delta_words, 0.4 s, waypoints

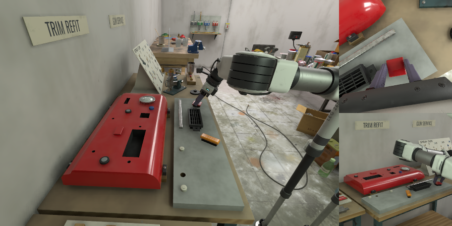R 154 386 780, -44 88 16, 35 0 94, 44. Base. Camera 1275, 1 51 86, 100 -3 0

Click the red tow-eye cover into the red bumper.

R left 1 up 18 near 1 tipaway 0 close 10
